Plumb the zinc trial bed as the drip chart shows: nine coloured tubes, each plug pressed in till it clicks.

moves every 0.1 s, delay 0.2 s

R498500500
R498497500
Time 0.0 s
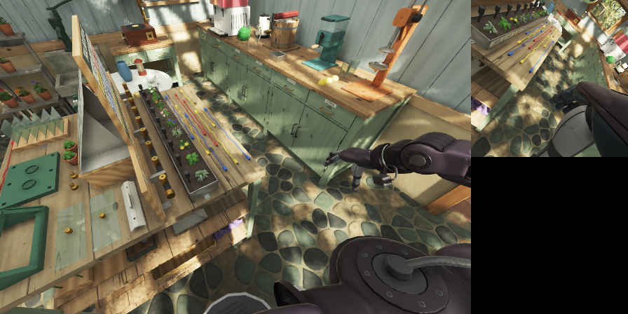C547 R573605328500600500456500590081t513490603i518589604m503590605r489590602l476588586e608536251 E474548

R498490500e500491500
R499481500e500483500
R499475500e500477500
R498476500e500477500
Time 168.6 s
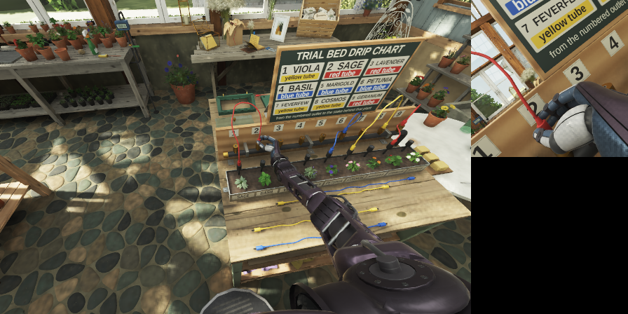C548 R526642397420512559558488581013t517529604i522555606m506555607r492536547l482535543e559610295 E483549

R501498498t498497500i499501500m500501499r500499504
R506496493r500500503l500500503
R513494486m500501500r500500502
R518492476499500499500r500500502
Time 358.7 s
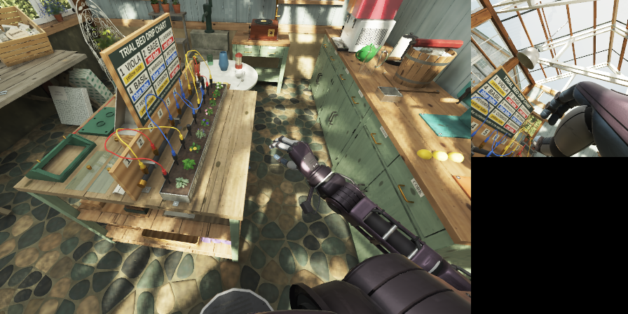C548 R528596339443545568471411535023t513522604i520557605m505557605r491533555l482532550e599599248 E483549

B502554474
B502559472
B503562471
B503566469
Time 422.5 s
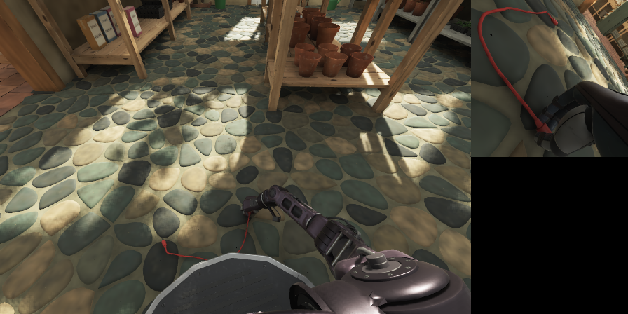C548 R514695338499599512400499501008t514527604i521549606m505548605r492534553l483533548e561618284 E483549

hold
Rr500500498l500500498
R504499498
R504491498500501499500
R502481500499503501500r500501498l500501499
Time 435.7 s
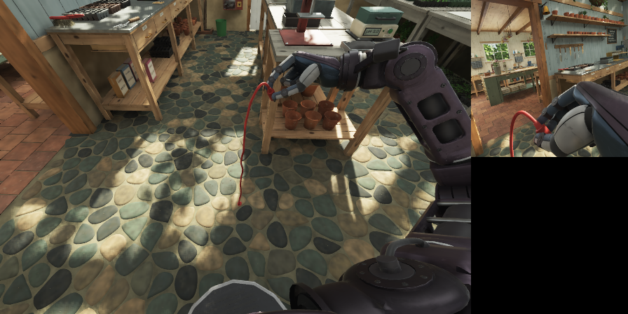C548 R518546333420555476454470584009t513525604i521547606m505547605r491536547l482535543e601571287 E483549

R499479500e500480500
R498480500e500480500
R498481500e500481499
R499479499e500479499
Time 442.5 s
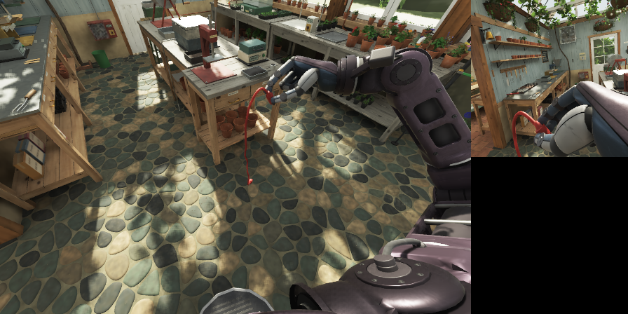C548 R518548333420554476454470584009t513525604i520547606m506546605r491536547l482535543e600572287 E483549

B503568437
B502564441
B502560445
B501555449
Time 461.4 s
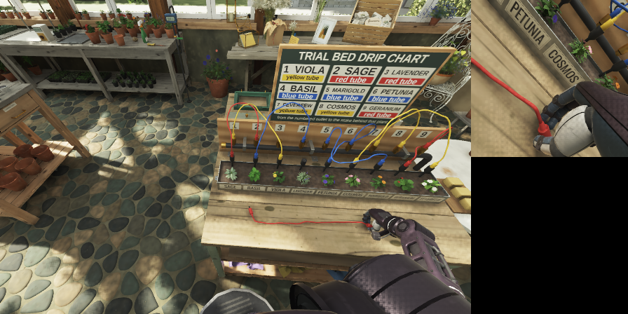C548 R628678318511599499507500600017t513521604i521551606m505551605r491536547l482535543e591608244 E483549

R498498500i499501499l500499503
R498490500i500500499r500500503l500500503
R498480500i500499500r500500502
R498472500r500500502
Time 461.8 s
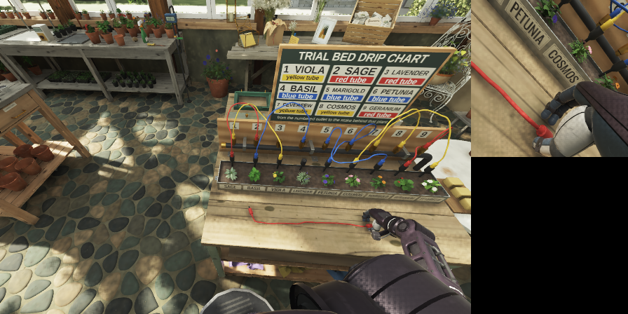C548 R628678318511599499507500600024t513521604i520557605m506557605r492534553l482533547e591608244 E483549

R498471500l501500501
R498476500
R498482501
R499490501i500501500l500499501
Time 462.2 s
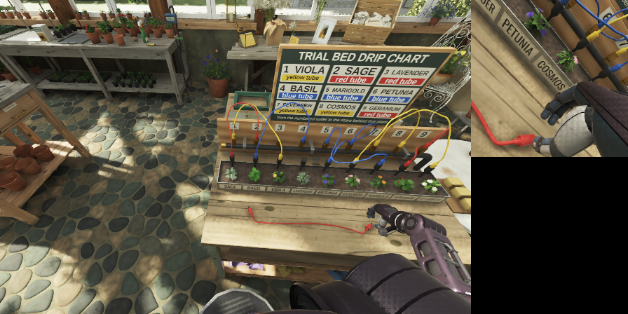C548 R628667318511599499507500600023t513521604i520557605m506557605r492534555l482533549e593605240 E483549

hold
hold
hold
B500500499
B504500489
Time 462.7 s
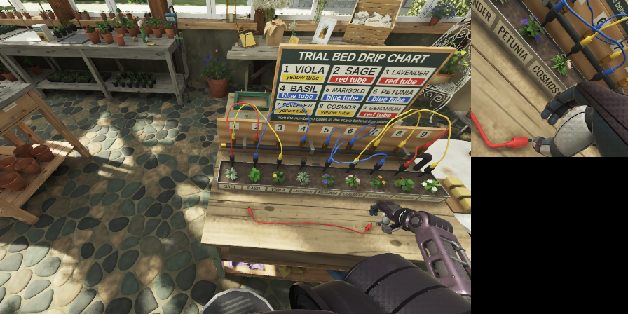C548 R628664318511599499507500600023t513521604i520557605m506557605r492534555l482532550e595603238 E483549

B510500473
B516499455
R498500501500500500500 B520499444
B521499440
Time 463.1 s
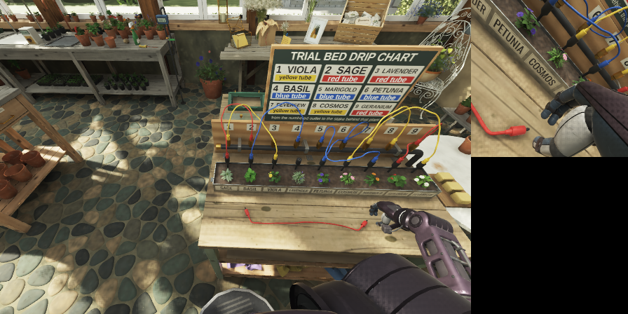C548 R628664319511599499507500600023t513521604i520557605m506557605r492534555l482532550e594603240 E483549

B519499445
B515499457
B508500477
hold
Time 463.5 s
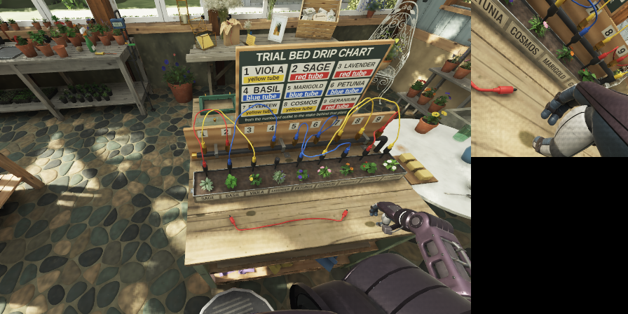C548 R628664318511599499507500600023t513521604i520557605m506557605r492534555l482532550e595603238 E483549

hold
hold
hold
hold
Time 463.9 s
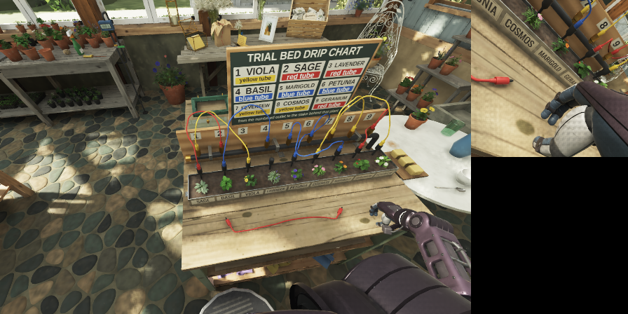C548 R628664318511599499507500600023t513521604i520557605m506557605r492534555l482532550e595603238 E483549

R496498502500497500500
R493495504500494500500
R489492506500489500500
R487490508500485500500
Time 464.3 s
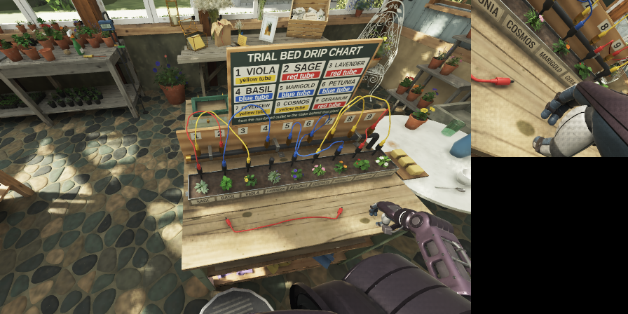C548 R627664318510599499505500600023t513521604i520557605m506557605r492534555l482532550e595603238 E483549

R485489509500482500500
R483489510500481500500
R483490510500481500500
R483490511500481500500
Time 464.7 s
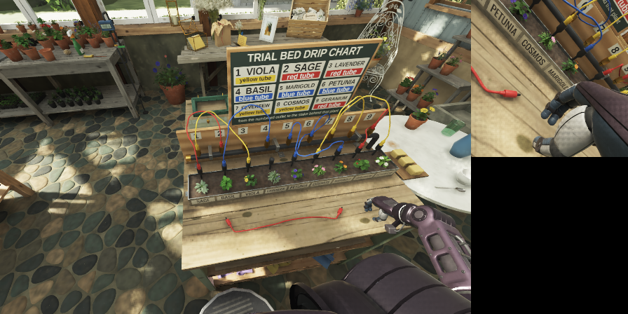C548 R622660321511599502484500599023t513521604i520557605m506557605r492534555l482532550e597600239 E483549

R483491510500481500500
R483492510500481500500
R483495510500481501500
R484497511500481501500
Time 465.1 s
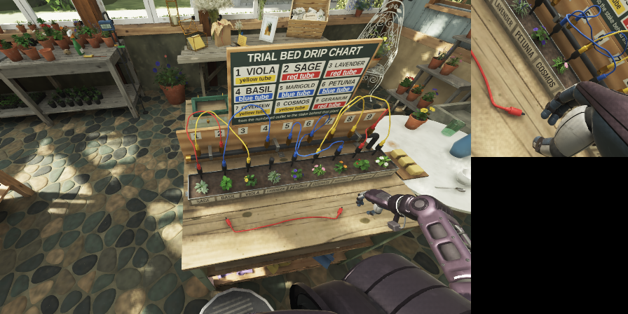C548 R616657325510599504459500591023t513521604i520557605m506557605r492534555l482532550e599598243 E483549

R484500510500481500500
R484503510500482500500
R485510509500484500500
R487516507500486500500
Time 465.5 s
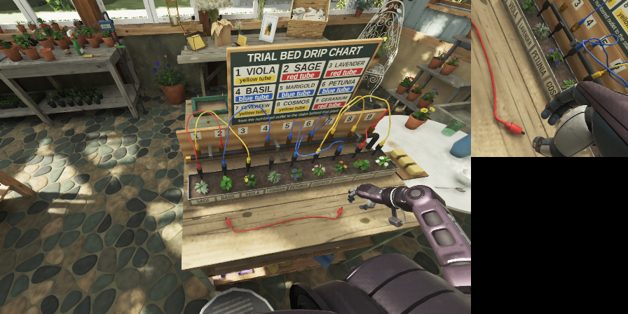C548 R610656330508599507437500577023t513521604i520557605m506557605r492534555l482532550e600597249 E483549

R491518505500491500500
R495517502500495500500
R498511500
hold
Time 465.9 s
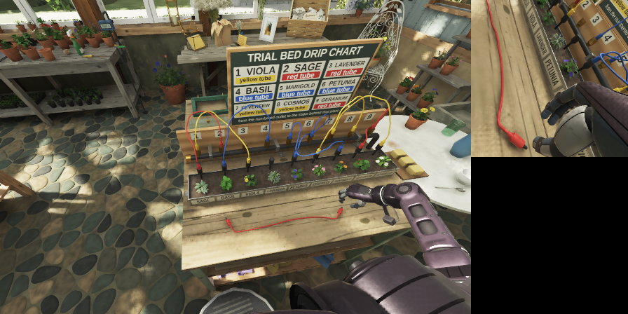C548 R606662332507599508425500566023t513521604i520557605m506557605r492534555l482532550e598599257 E483549

hold
hold
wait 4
R499510498t500501500i500499500m500499500
R498520496t500506499i500497499m500497499r500500499l500501499
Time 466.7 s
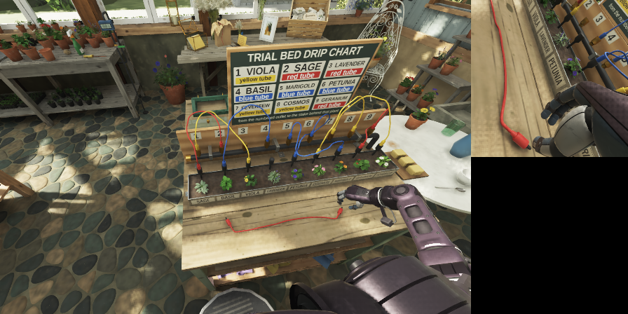C548 R606664332507599508424500565023t513521604i520557605m506557605r492534555l482532550e596600258 E483549

R498526497t500501500i500499500m500499500r500500501l500501500
R499525499500500499500t500506499i500497499m500497499r500500499l500500499
R500522500t500500501i500501500m499500500r500500501l501500500
R500517500t500506499i500497500m500497500r500500499l501500499
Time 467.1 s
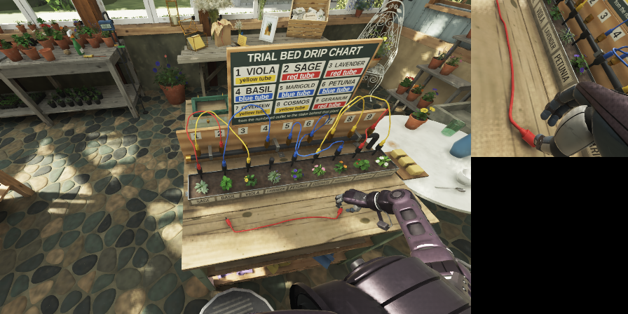C548 R606671331506599508424499565018t513524604i520556605m506555605r492534555l482533550e594603260 E483549

R499513500t500499500i500501500m500500501r500500501l500500501
R499509500t500506498i500497499m500497499r500500499l500500499
R499504500t500497501i500500501m500501500r500500501l500500501
Ri500502501
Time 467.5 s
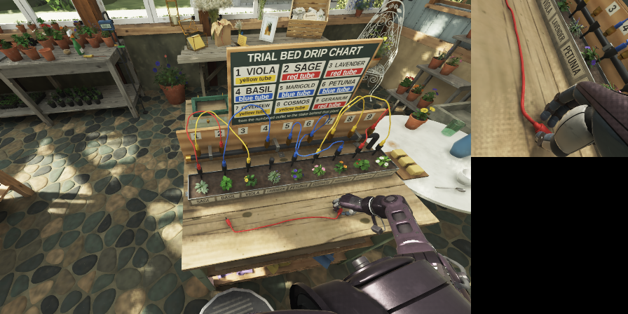C548 R606678331507599508424500565013t513528603i520554605m505553605r492534555l482533549e590606265 E483549

Rt500502500i500501500m500498500r500500499l501500500
Rt501509497i500498499m500494498r500500497l500500498
Rt501514495i499495498m500492497l500500498
Rt501512496i499494499r500500498l500500498
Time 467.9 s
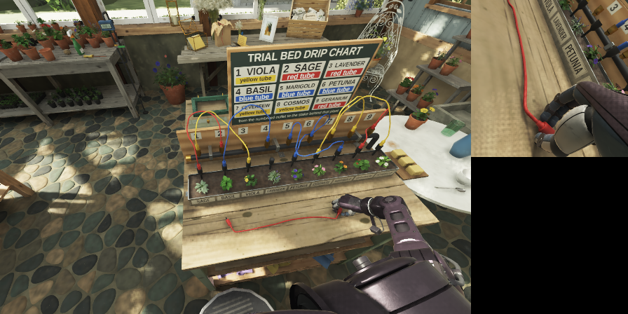C548 R606679332507599508424500565015t513526604i520553605m505553605r492534555l482533550e590606266 E483549

Rt500510497m499493498r500500498l501500498
Rr500500498
Rm499492497r500500498l501501498
Rt500511497i500495499r500500498
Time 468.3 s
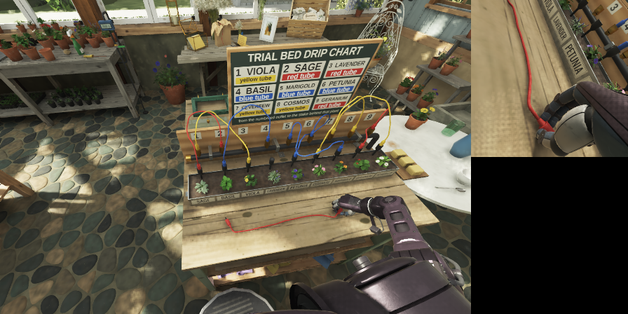C548 R606679331507599508424500565009t514530603i519552604m505552604r492534552l482533547e590606266 E483549

Rt500511496r500500498l500500498
hold
Rt499512496i499494498m500491497r500501498l500500498
hold
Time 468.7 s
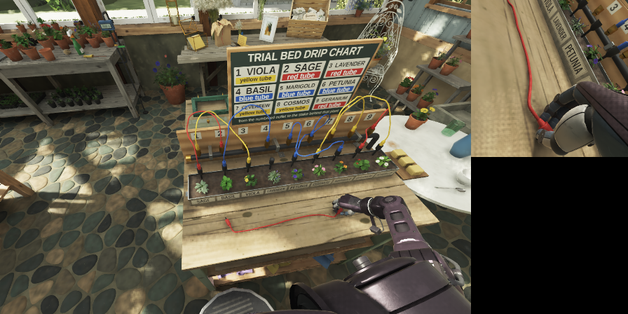C548 R606679332507599508424500565008t514530603i520551605m505551605r492534550l483534545e590606266 E483549

hold
hold
Rr500501499l500501500
hold
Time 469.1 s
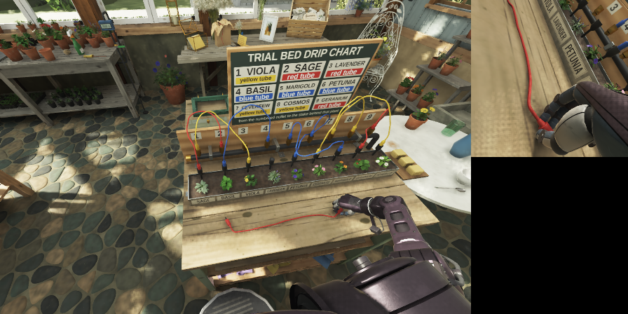C548 R606679332507599508424500565008t514530604i519551604m505551605r492535548l482534543e590606266 E483549

hold
R499492499499501501500
R498483499499502502500
R495471500500504506500t499510497i500496499m500493497r499501499
R491466500500506510500t498508497i500498499m500494497
R486464501500508514500t498509497
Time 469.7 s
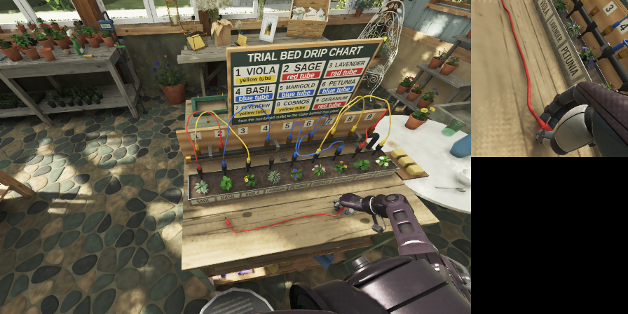C548 R606675331505600507425499567008t513530604i519551604m505550605r492535547l482535543e591605263 E483549

R482464502500509516500t499511496i499497499m500493497
R479468503500510517500t499513495i499496499m500492496
R478472504499511518500e502499490
R476476505499511519500i500495499m500491496
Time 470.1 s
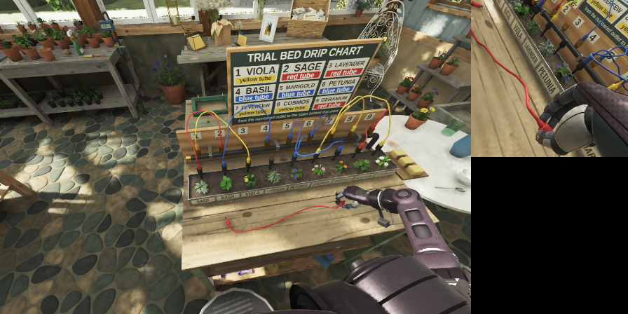C548 R600661332487599508435486574008t513530604i519551604m505551605r491536547l482535543e595603257 E483549

R475479506500511519500
R474482507500510518500t499511496m500492496
R473484507500510518500t499508497i499498499m500493497
R473485508500510518500
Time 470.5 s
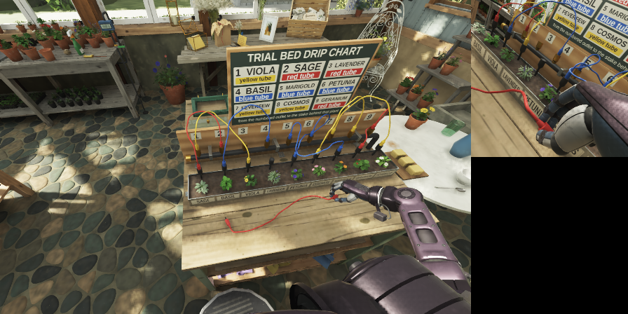C548 R591653334467594510450474582008t513530604i520550605m505551605r491536547l482535543e594604252 E483549

R473487508500511518500t499509497
R474488509500511518500
R474489510500511518500
R475490511500510518500
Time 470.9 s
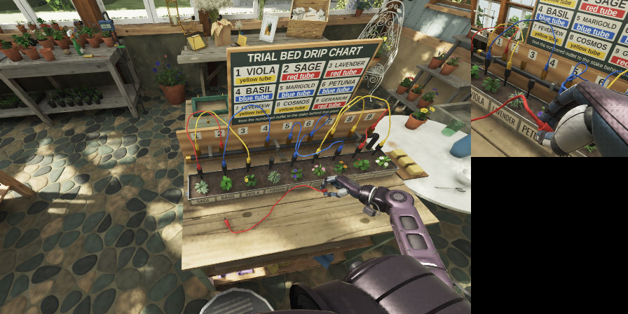C548 R580647337447584516470464588009t513529604i519550604m506551605r491536547l482535543e590609250 E483549

R475491512499510518500
R477492512499511518500
R478493513500511518500
R479494514500511518500
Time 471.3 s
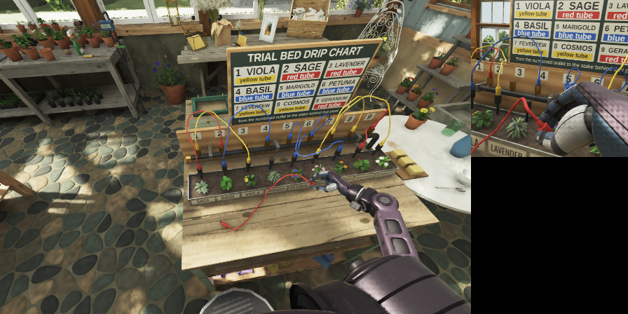C548 R569642342430566525495460592009t513529604i519550604m506551605r491536547l482535543e584614248 E483549

R480494516500511518500
R482495518500511517500e482511506
R483496519500510517500
R484497521500510518500
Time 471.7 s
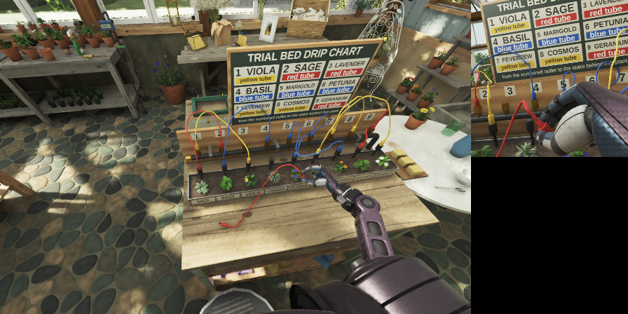C548 R561639349420548537519462591009t513529604i519550604m506551605r491536547l482535543e576620249 E483549

R484498522499511518500
R483499525499511518500
R481501528500511517500
R475503533500510515500t500509497m499493497
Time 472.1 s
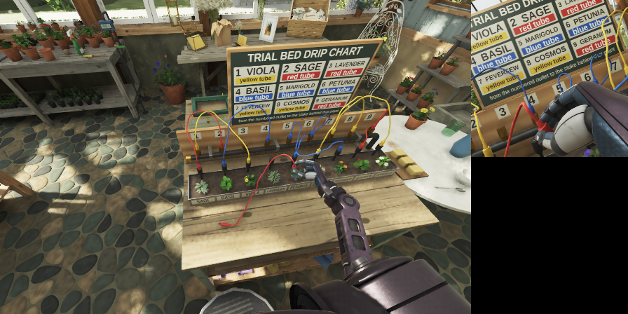C548 R555637358417528548540470587009t513529604i519550604m506551605r491536547l482535543e568624252 E483549

R470506537500508512500t501511497m499492497
R471509535500505508500t501513496i500497499m499491496
R476512529500503504500t501514496i500496499
R484512519
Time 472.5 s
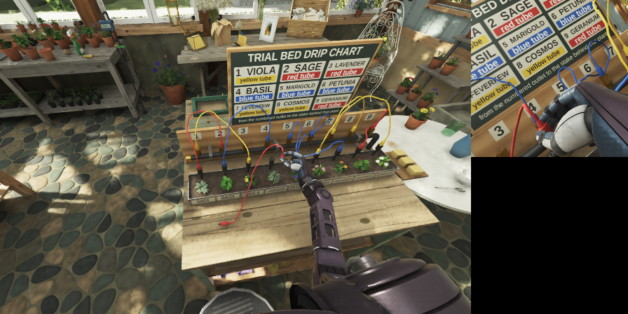C548 R545638371419511558555480581008t513529604i519550604m505550605r491536547l482535543e555627262 E483549

R491511510t499513495
R496506503t501515494i499494498
Rt500510497i499496499m500493498
hold
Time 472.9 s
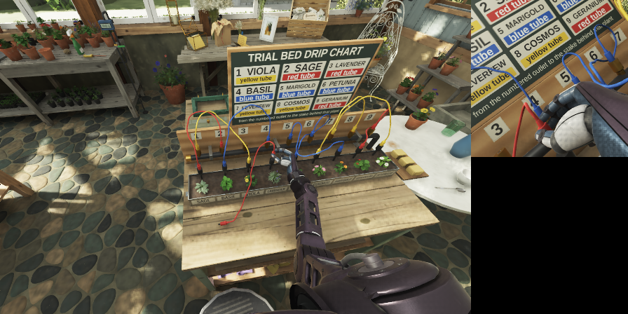C548 R540643378420509559557481580008t514530604i520550605m505550605r491536547l482535543e546626272 E483549

hold
hold
R499500499499500500500
R500502499499500501500
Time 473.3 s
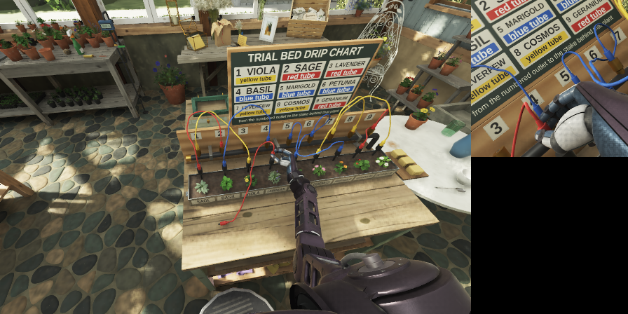C548 R540643379420510559557481580008t514529604i520550605m506550606r491536547l482535543e546626273 E483549

R501504499499500502500
R501505499499500502500
R499505499
R499504499
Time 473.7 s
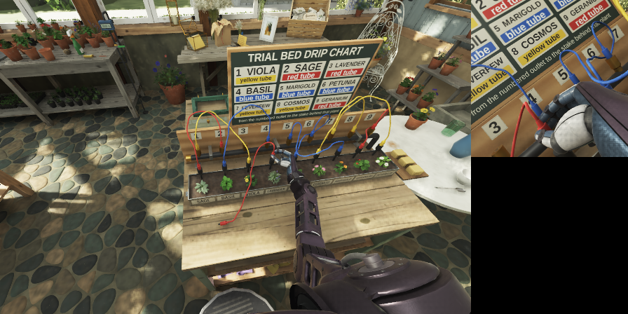C548 R540644378420509559557483580008t514529604i520550605m506550606r491536547l482535543e546626273 E483549

R499504499
R499504499
R499505499t500512495i499495498m499492496
Rt500513495i499494498m499491496
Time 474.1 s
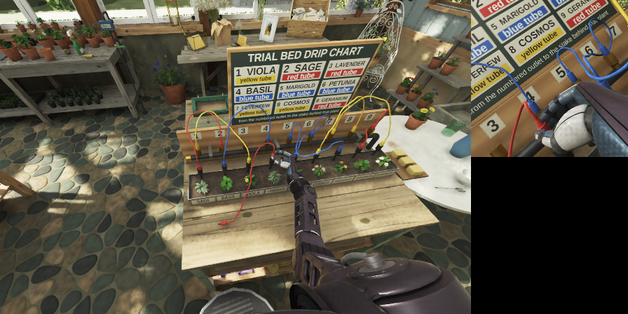C548 R540646378420509559557484580008t514530604i520551605m506551606r491536547l482535543e545626274 E483549

Rt500514494i499493497m499490495
Rt499513495
hold
hold
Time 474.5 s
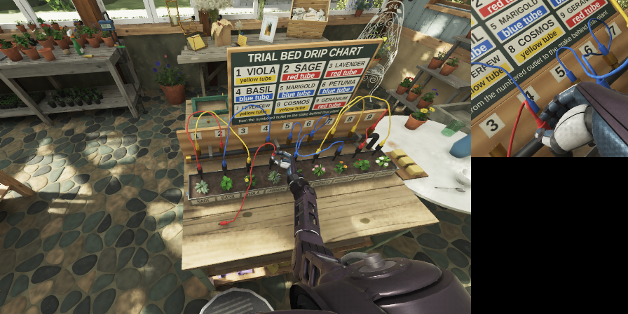C548 R540646379420508559557483580008t515531604i520551605m506551606r491536547l482535543e545626275 E483549

R498504499t500520491i498489496m499487493
R498506498t500522490i497488496m499486493
R497508498t500523490
R497509498t500522490m498485493
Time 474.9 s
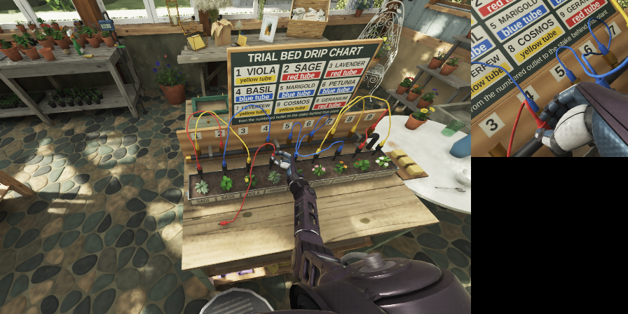C548 R540646379420509559557484580007t515531604i520551604m506551606r491536547l482535543e545626275 E483549

R497510498i498487495
R497511498
R497512498
R497511498
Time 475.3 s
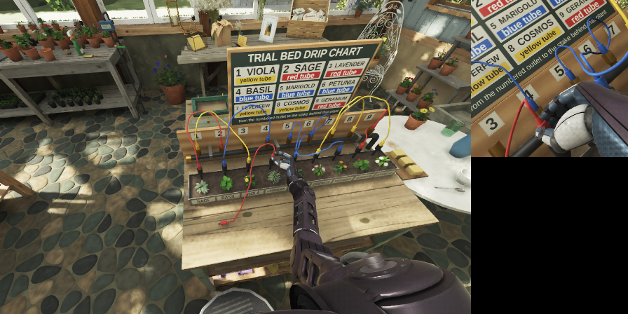C548 R540648379420508559557483580007t515532603i521552605m506552606r491536547l482535543e544625276 E483549

R497512498
R497514498t500522489i497487495m498485492
hold
hold
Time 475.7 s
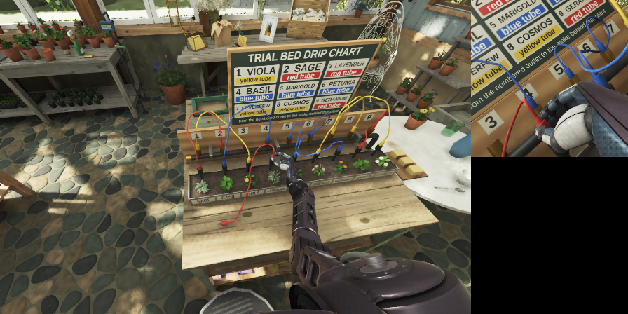C548 R540649379420507559557482580007t517533603i522553605m507552606r491536547l482535543e544625278 E483549

hold
R499506499
R499501499t498515493i496489496m498487494
R499501499t499505498i499496499m499496498
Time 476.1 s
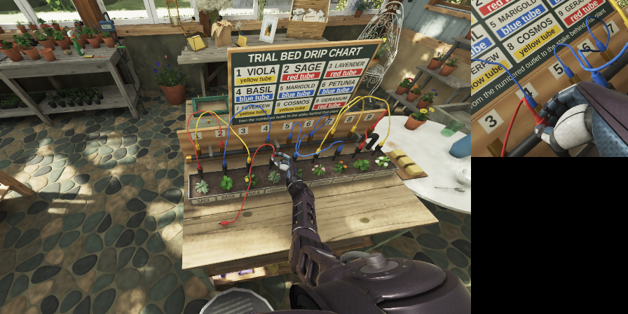C548 R540649379420507559557482580007t518534603i523554606m507553606r491536547l482535543e544625278 E483549

R499502499t501499500i501502500m500501500
Rt501498500i501504500m501504500
Rt500497500i500504500
Rt500498500m500502500
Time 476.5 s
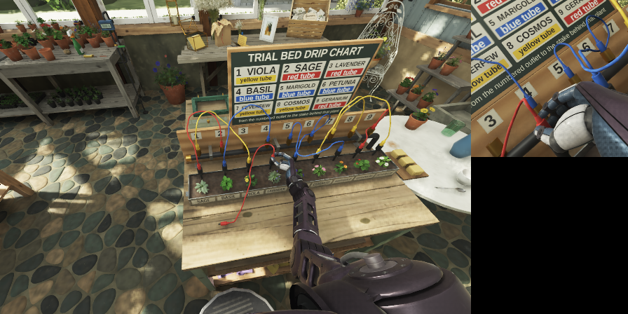C548 R540649378420509559557483580010t518532603i523555605m507555606r491536547l482535543e544625275 E483549

R500499499t499495500i499503500m500503500r500499501l500500501
R505496493t497494501i498501500m499501500l501498502
R513493485t496494501i498499500m499500499r500498505l500499504
R518490476500500498500t496495501i498498500m499499499r500499504l500499503
